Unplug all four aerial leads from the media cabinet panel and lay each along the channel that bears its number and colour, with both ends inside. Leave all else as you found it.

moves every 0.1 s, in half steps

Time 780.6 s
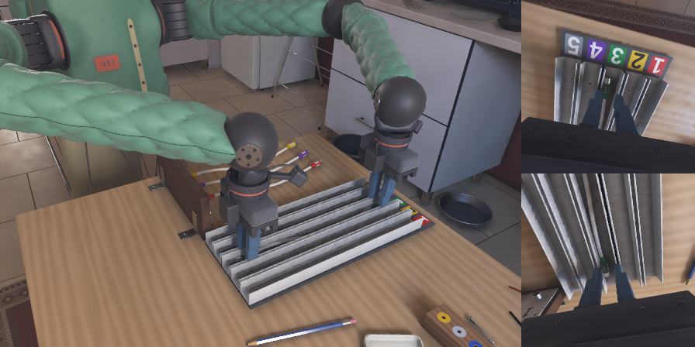C534 R496631389500600500550500413020e371554399 L562631427500600500550500413020e556570554

R494470511 L492466514500496500500
R485460527 L479462535500492500500
R475462543 L466470557500490500500
R468472558 L458484574499490501500e520492554
R462486567 L454498581499490501500e520492559
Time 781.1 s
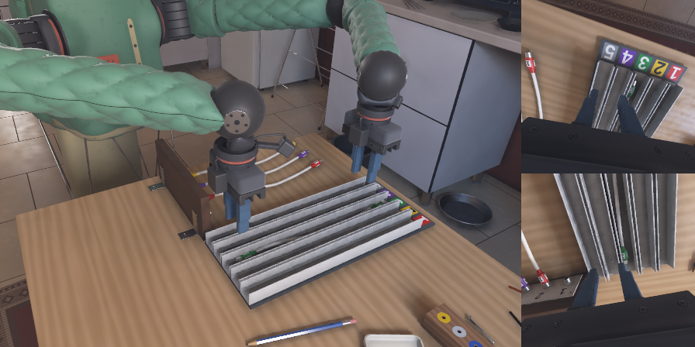C534 R490623400500600500550500413032e365549399 L554624441500600500557500418032e560566566

R459494569 L452506585500490500500
R459494569e482488501 L451506584501490501500
R459496569e482488501 L449506585501488501500
R461496571e484490501 L451506584501488501500
R461496565 L454508578501490501500
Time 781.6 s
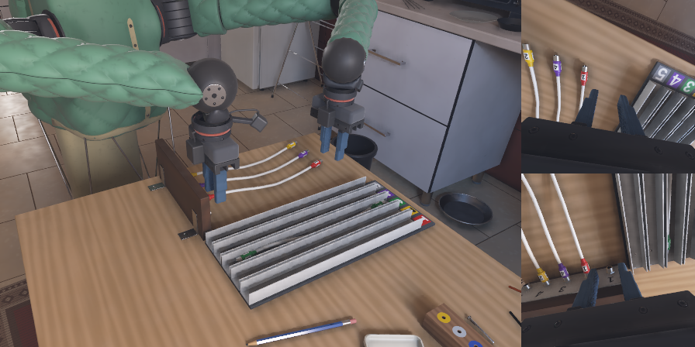C534 R480621418500600500550499413032e357544400 L541625463500600500565499424032e565565586

R465496555 L461508565501492501500
R475500543 L472512548501494501500
R483500528 L482516530500496500500
R490500516 L490512516
hold
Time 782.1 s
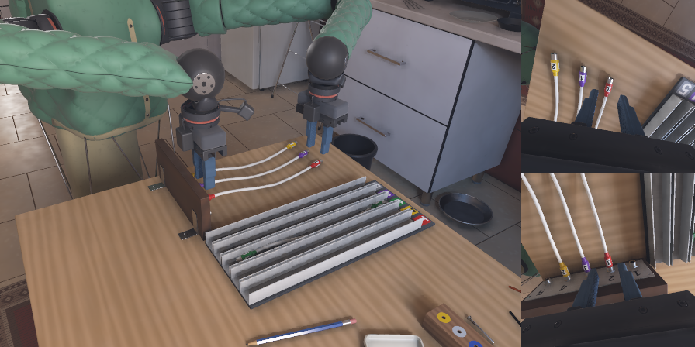C534 R475621426500600500550500413032e353543400 L536628472500600499568499427032e566567595

L497500503
hold
R499504501 L499506501e499498490
R499524501 L499526501
R497546500 L499544501
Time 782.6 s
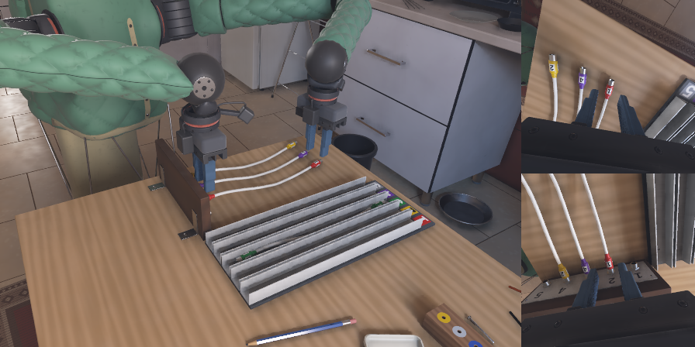C534 R475624426500600500550500413032e353544399 L536631472500600500568500427032e566567595

R499550499e517522494 L500548500
R500540500e516516496 L500540500500502500500
R499524501 L499524501500502500500
R497514503 L497514503
hold
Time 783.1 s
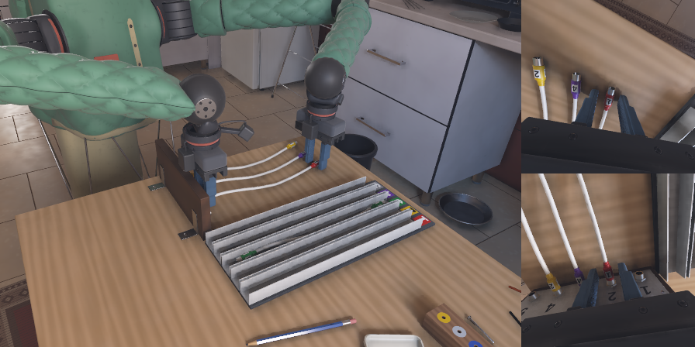C534 R475632426500600500550500413032e355548398 L536639472500600500567500426032e567571594

hold
R499502501500500500468 L499500501500500500468
hold
hold
hold
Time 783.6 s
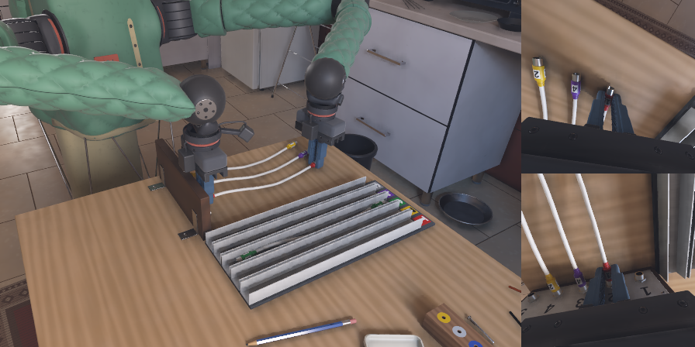C534 R475632426500600500550500413011e355548398 L536639472500600500567500426012e567571594

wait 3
R499500501
hold
hold
R504500504 L501494501
R511500508 L506484506
R518500513 L513474510
R523496517 L518466513
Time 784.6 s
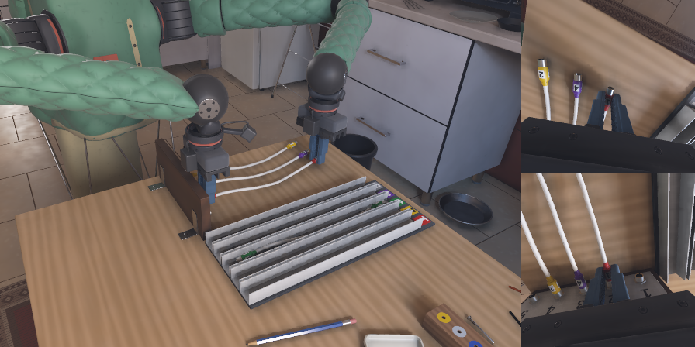C534 R476632427499600500550500413011e357548399 L537636473500600500567500426011e567570596

R517474514 L516452510500506500500e497478503
R506452506 L506438506500512500500e496472499
R497444500 L499436501500514500500e496476493
R496456499 L497450500500512500500
R499476501 L497472500
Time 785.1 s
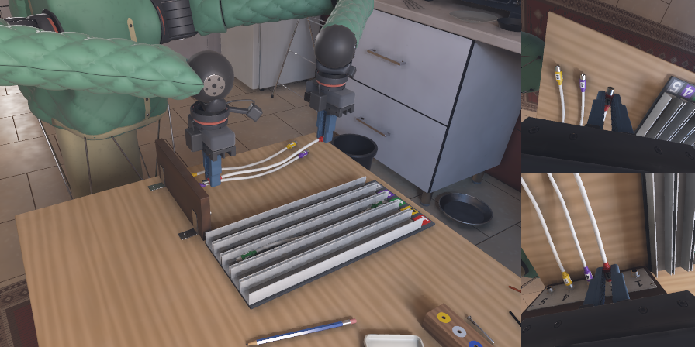C534 R478621428500600500550500413011e357543400 L540621474500600500560500420011e566564598

hold
hold
L499500501
R499500499 L499500499
R504500484 L507500484
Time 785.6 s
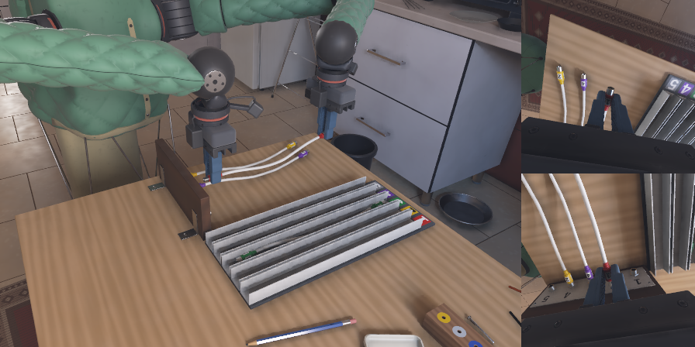C534 R479620428500600500550500413011e357543400 L540620474500600500560500420011e566564598

R513500470 L515500465500502500500
R522502452e523508500 L525500443500504500500
R528502438 L534502429e488500427
R532500428 L539500418499504499500e486502418
R535500425 L541498414499506499500e483506412
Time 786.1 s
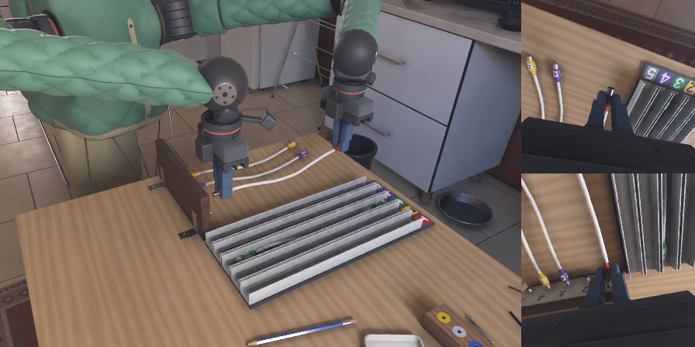C534 R485620414499600500550501413011e361545400 L548620458499600500558501418011e564564584

R537500424 L544498411499506499500e478508405
R537500424 L544500411499504499500e474510404
R537500424 L542500412499504499500e470512403
R538500422 L544500411499504499500e464512397
R537500424 L544498414499504499500
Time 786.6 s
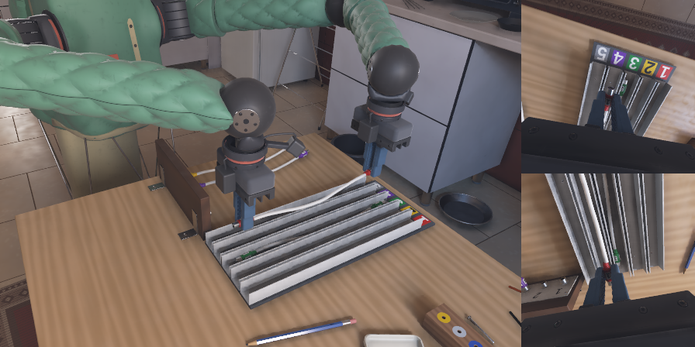C534 R496621393499600501550501413011e370548400 L560621434499600501554501416011e558565561

R537500424 L542498412499506499500
R531506432 L538504422
R528510443 L532510433497504497500e453522405
R518516462 L524514453e460518427
R513518479 L514520475499502499500
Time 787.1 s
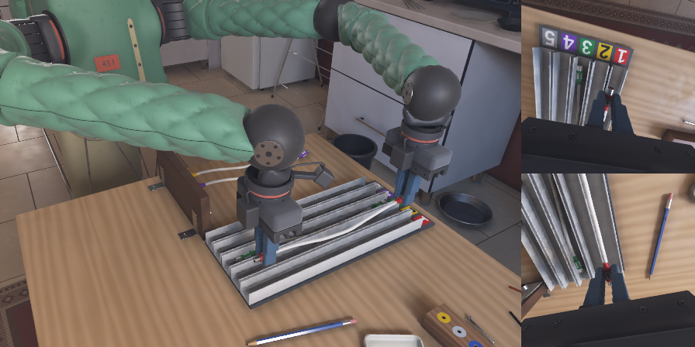C534 R504623376499600501550501413011e380553401 L570622414500600500551501414011e548568540

R506526491 L506526491
R500534500 L501534499
R500532503 L499532501
R500524503 L499526501
R500516503 L499516501
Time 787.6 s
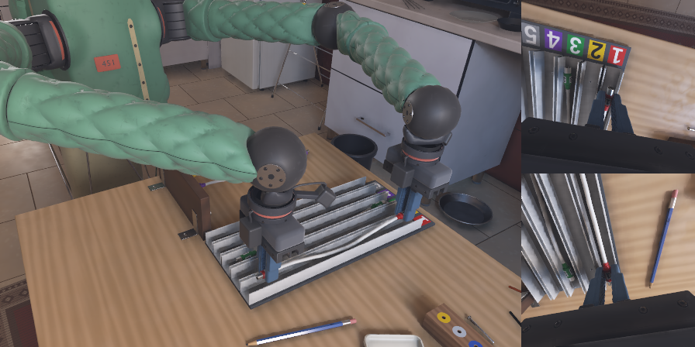C534 R505630374500600500550500413011e381557400 L571630413500600500550500413011e548572538

R500512503499500499510 L497510503500500500510
R500506503500500500509 L497504503500500500509
R500502503500500500500
hold
R497500503
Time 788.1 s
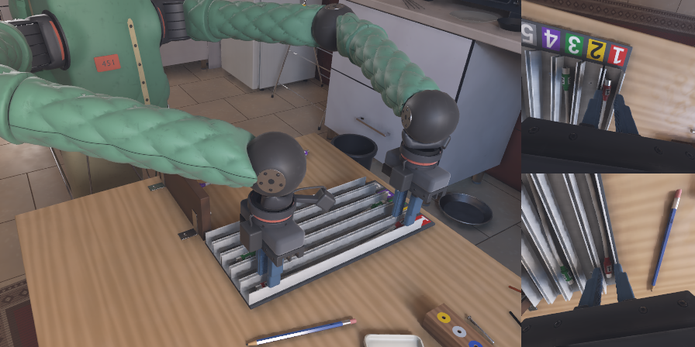C534 R505632374500600500550500413020e381558400 L571631413500600500550500413020e548573538

hold
hold
hold
hold
hold
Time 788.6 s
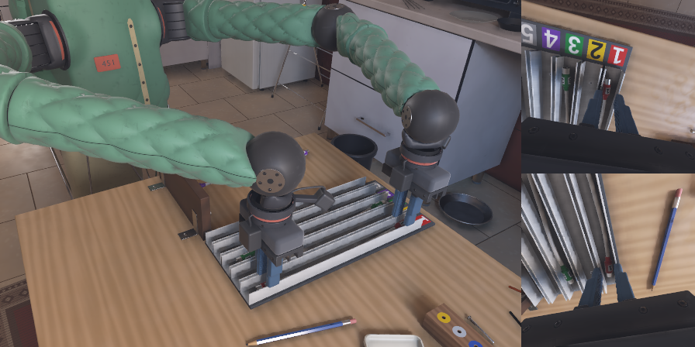C534 R505632374500600500550500413020e381558400 L571631413500600500550500413020e548573538

L500500503
hold
hold
hold
R497482506500500500512e520498506 L496482510500498500512
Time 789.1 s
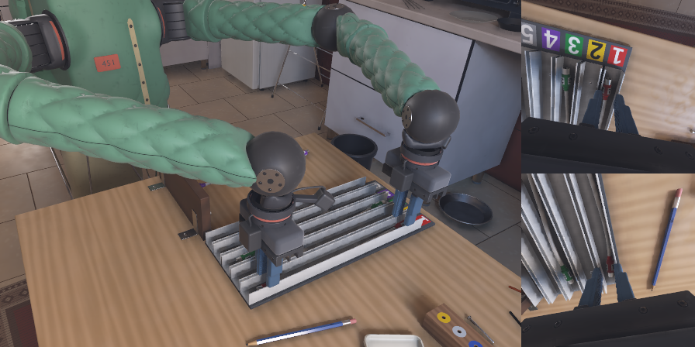C534 R505632374500600500550500413020e381558400 L571631413500600500550500413020e548573538

R493466513e511490506 L490464518500496500500
R482458533e494484503 L478460542499494499500e513480527
R469462554e480482500 L461470565500492500500e527482552
R459476572e472484497 L451484584499492501500e534492568
R455488579 L447498591499492501500e536500575
